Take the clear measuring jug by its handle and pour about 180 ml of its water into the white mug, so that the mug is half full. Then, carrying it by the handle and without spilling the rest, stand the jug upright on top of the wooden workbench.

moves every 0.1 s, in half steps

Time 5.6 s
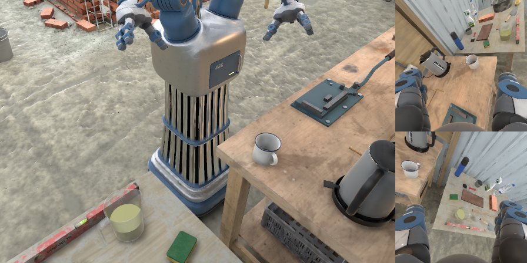C544 R468601445539559430441458431115t500428616i515570617m485570617e465520541 L582618501486544411415541534115t500572616i515429617m485429617e582529591

hold
R494502494502502499500t500505500i500494500m500494500
R490504485507504496500t500511500i500488500m500488500
R480508468513508491500t500511500i500489500m500489500
R470512453518514488500t500510499i500490499m500490499
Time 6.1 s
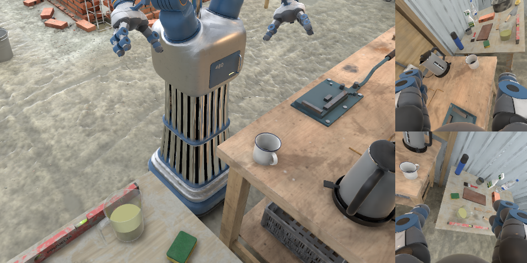C544 R465602440539562432436465431098t500439617i515559618m485559618e463520536 L582618501486544411415541534115t500572616i515429617m485429617e582529591

R463518440523518488500t500510499i500490499m500490499
R459522433525520487500t500511500i500489500m500489500
R458528432525522487500t500511500i500488500m500488500
R461532432526524488500t500512500i500488500m500488500
R463534432525526491500t500511500i500488500m500488500
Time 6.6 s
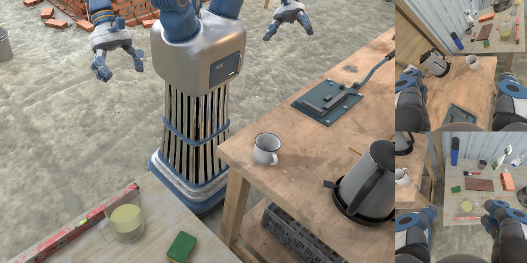C544 R454610422534573441420489440067t500454616i515544618m485544618e457525516 L582618501486544411415541534115t500572616i515429617m485429617e582529591

R465538432523528492500t500511500i500488500m500488500
R466542434523528492500t500503500i500498500m500498500
R468544433524530494500t500511497i500491498m500491498
R469548435522530495500t500505500i500496500m500496500
R473550437520532498500t500507499i500494499m500494499
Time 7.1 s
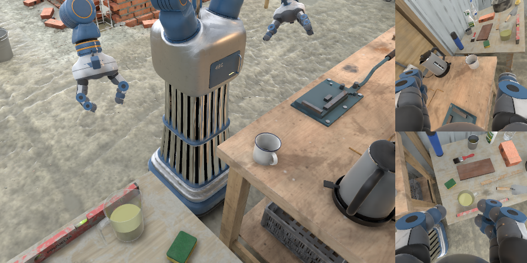C544 R445622404524584451407505463046t500465615i515534617m485534617e451536496 L582618501486544411415541534115t500572616i515429617m485429617e582529591

R475552438518532499500t500513496i500488497m500488497
R477554442516534500500t500503499i500497499m500497499
R478556443517534502500t500497501i500503501m500503501
R482558446515534503500
R483558448512536505500i500504501m500504501
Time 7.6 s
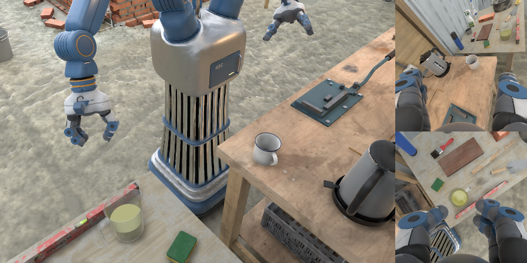C544 R440637388509591460400507494042t500467615i515532617m485532617e454551477 L582618501486544411415541534115t500572616i515429617m485429617e582529591

R485558451510536506500
R488556454508536507500
R490556457505536509500
R491554459503536510500
R493554463501536511500t500499500
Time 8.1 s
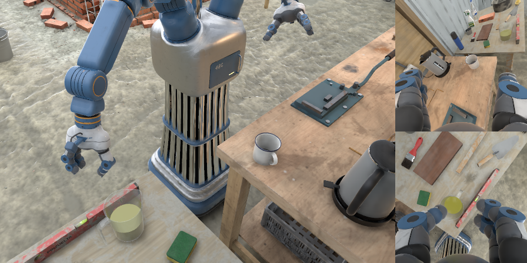C544 R437653375489593466404499528044t500466616i515533617m485533617e464570463 L582618501486544411415541534115t500572616i515429617m485429617e582529591

R497550465498534513500
R500544470495532512500
R501534477496526509500
R500524484497518506500
R501512493497510504500
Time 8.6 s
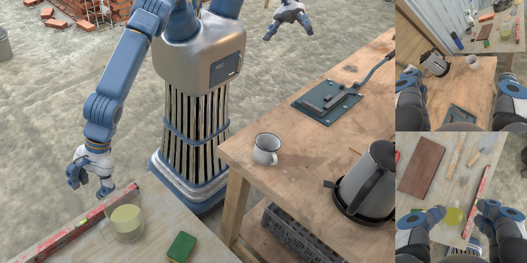C544 R437663369474591468414493550045t500465616i515533617m485533617e472587456 L582618501486544411415541534115t500572616i515429617m485429617e582529591

R499504498
hold
hold
hold
R498502501 L498504501
R498514501e498514501 L498514501e500514500
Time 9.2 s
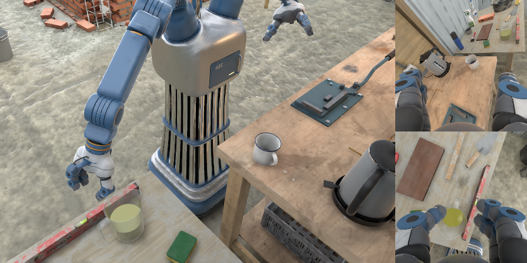C544 R437663369473591467414493550045t500465616i515533617m485533617e472588456 L582619501486544411415541534115t500572616i515429617m485429617e582529590

R500528500e498530501 L500528500e497530504
R501542502e500542500 L500540500e499542503
R500550500e500546500 L500550500e503546494
R500552500e499550498 L501552502e506546490
R498546501e500544500 L500546500e504544495
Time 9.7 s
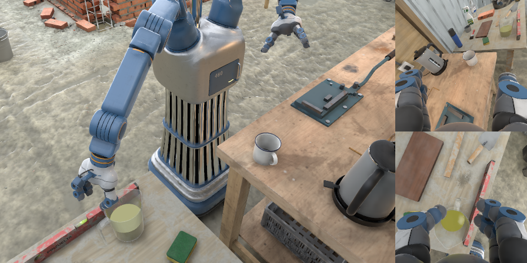C544 R437676368473591468414492550045t500465616i515533617m485533617e472599456 L582631501486544411415541534115t500572616i515429617m485429617e583540589

R498538501e500540500 L498540501e501540502
R500536500e500538500 L498538501e499540503
R500538500e500540500 L498540501e498540501
R498540501e500540500 L500540500e498542501
R498540501e500540500 L500540500e498542501
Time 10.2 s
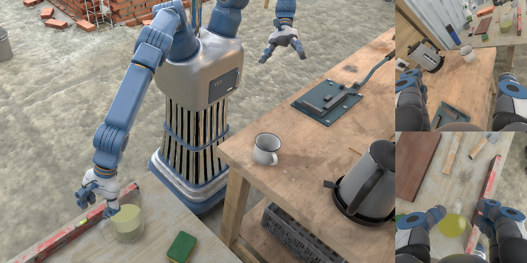C544 R437687369473591468414492550045t500465616i515533617m485533617e472610456 L582642501486544411415541534115t500572616i515429617m485429617e583551589

R500540500e500540500 L501538502e499540503
R500534500e500536500 L499534503e497538506
R500522500e501526502 L498522501e492530511
hold
hold
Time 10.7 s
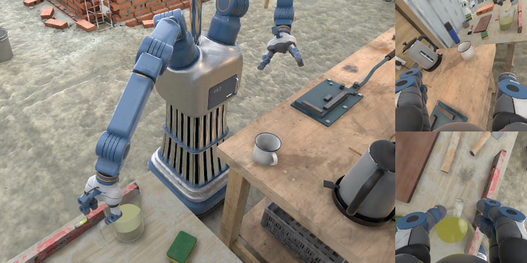C544 R437693369473591467414493550045t500465616i515533617m485533617e472618456 L582648501486544411415541534115t500572616i515429617m485429617e582560591

hold
hold
hold
R497510499t500503500i500497500m500497500
R496522497499502503500i500498500m500498500
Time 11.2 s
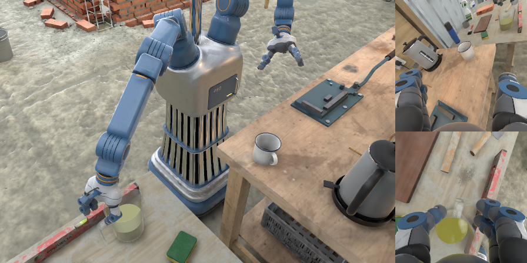C544 R437695368473591468414492550043t500466616i515532617m485532617e472619456 L582648501486544411415541534115t500572616i515429617m485429617e582560591

R497534495t500509497i500492498m500492498 L500500500
R499540494499502503500t500501500i500499500m500499500
R498544496498502501500t500507498i500494499m500494499
R498542496t500499501i500501501m500501501
R499536498t500503499i500497499m500497499
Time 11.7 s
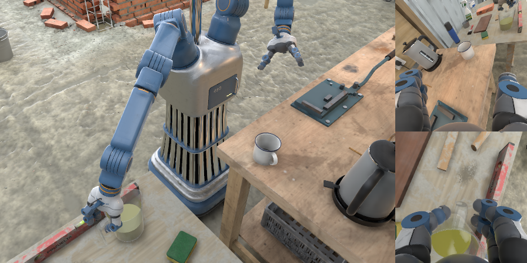C544 R436706367471590467415491552033t500472615i515528617m485528617e471629455 L582649501486544411415541534115t500572616i515429617m485429617e582560591

R498528501t500497502i500502501m500502501
R500514500
hold
Rt500499500
hold
Rt500503500i500497500m500497500
Rt500505500i500495500m500495500
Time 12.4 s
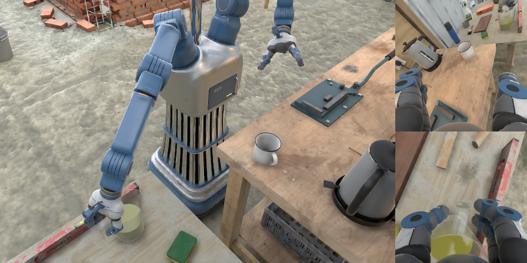C544 R436708367471590467415492552036t500470616i515529617m485529617e471632455 L582649501486544411415541534115t500572616i515429617m485429617e582560591

Ri500495500m500495500
Rt500505500i500495500m500495500
Rt500505500i500495500m500495500
Rt500505500i500495500m500495500
Rt500505500i500494500m500494500
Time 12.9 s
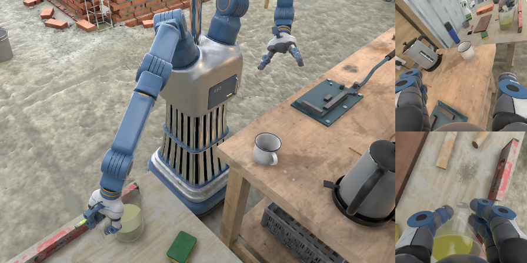C544 R436708367471590467415492552022t500477616i515522618m485522618e471632455 L582649501486544411415541534115t500572616i515429617m485429617e582560591

Rt500505500i500494500m500494500
Rt500505500i500494500m500494500
Rt500502500m500494500
Rt500500499i500499499m500492502
Rm500492502
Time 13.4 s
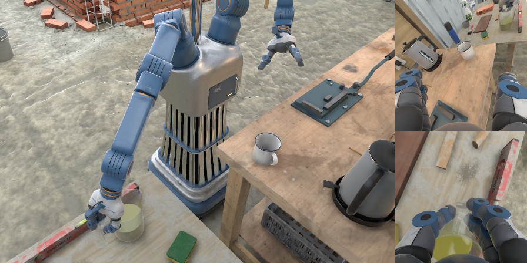C544 R436708367471590467415492552012t500481616i516517618m485515619e471632455 L582649501486544411415541534115t500572616i515429617m485429617e582560591

Rm500492500
Ri499498499m500494498
Rt500505498i499496498m500494496
Rt500509496i500494497m499492495
Rt500511495i500493497m499492495
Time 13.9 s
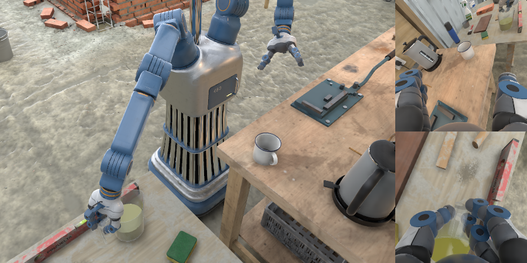C544 R436708367471590467415492551010t500480616i515515616m485510620e471632455 L582649501486544411415541534115t500572616i515429617m485429617e582560591

Rm499494496
Rt500510495m500495496
Rm501496496
Ri498496498
hold
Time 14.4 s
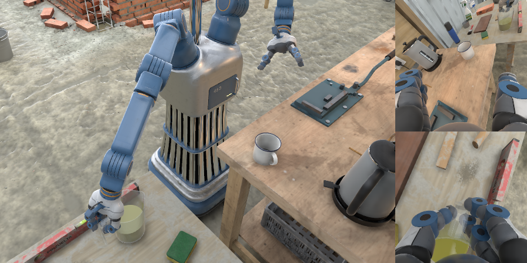C544 R436709367471590467415491551004t500483615i517513616m484506618e471632455 L582649501486544411415541534115t500572616i515429617m485429617e582560591

Ri497495498m501498499
hold
Ri495495497m502498500
R503498501500498500500
R506498499500494500500
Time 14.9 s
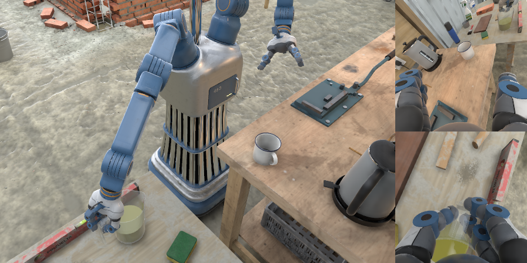C544 R436708367471590467414491551003t500485614i518513616m484507619e471632455 L582649501486544411415541534115t500572616i515429617m485429617e582560591

R511498494500488500500
R518498490500480500500m502496498
R524498489500474500500
R528498489500468500500
R531498490499466498500i494494497m503496498
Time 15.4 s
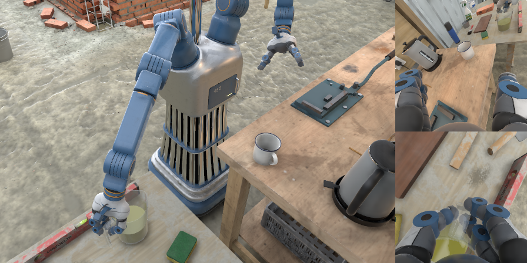C544 R441708364478590462406491533003t500485614i517513616m484507619e471631455 L582649501486544411415541534115t500572616i515429617m485429617e582560591

R532500492499464498500
R532500492500464500500
R533498493500464500500t500503499i494496499m503499500
R535496497502462499500i494496498
R536496499502462499500t500504498m504497499
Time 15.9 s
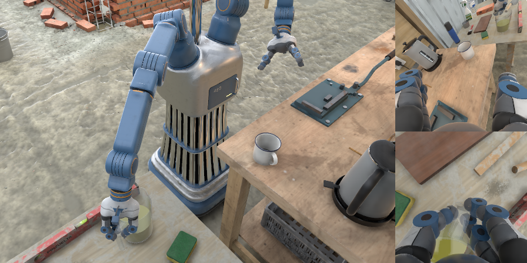C544 R451708362492590457400491499005t500484615i516513616m484509620e468628455 L582649501486544411415541534115t500572616i515429617m485429617e582560591

R534498500499464498500t500506497i494495497m504494497
R533498502499464498500
R532498505500462500500i495494497m504493497
R533498507500462500500t500507496
R534498509500464500500t500506497i495495497
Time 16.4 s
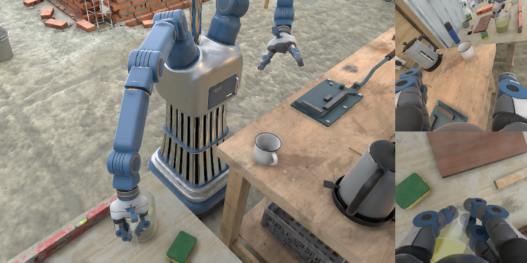C544 R460708363507590457407491465004t500484615i516513616m484509620e465627456 L582649501486544411415541534115t500572616i515429617m485429617e582560591

R533498510500464500500t500507496
R530498513502462499500t500504498i494497498m504496498
R529498516501462497500m504495498
R530498518499464498500t500506497i494496497m505494497
R528498519500464500500t500507496i494495497
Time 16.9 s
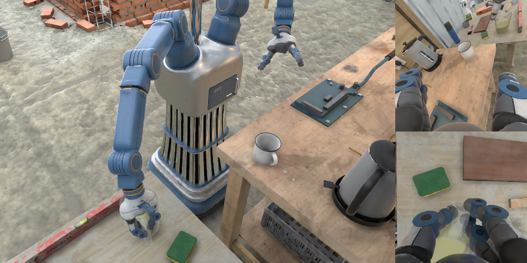C544 R469708366522590462424491436004t500484615i516513616m484508620e462626456 L582649501486544411415541534115t500572616i515429617m485429617e582560591

R528498519500462500500
R528498521500462500500m505494497
R526498522500462500500i495494497
R524498523500462500500
R523498526501464497500
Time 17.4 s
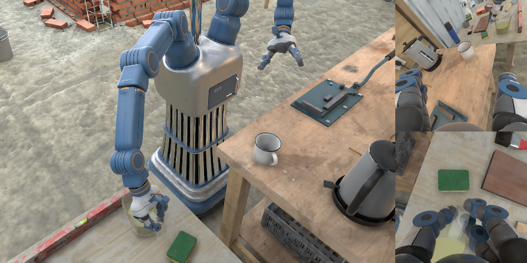C544 R476709372533590471451491414004t500484615i516513616m484508620e460626457 L582649501486544411415541534115t500572616i515429617m485429617e582560591

R522498527501464497500
R520496528500462500500
R519498531500462500500
R517498532500464500500
R515498533500464500500
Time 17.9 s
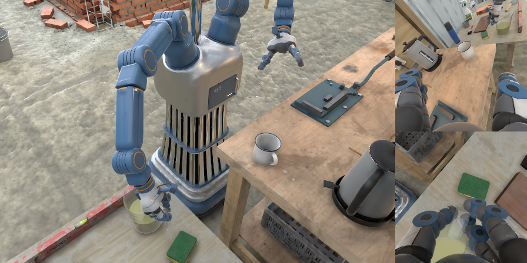C544 R482709379541590484482491402004t500484615i516512616m484508620e459625457 L582649501486544411415541534115t500572616i515429617m485429617e582560591

R513496532502462499500
R511496533502462499500
R509498534500464500500
R508496535500464500500
R506496536500462500500
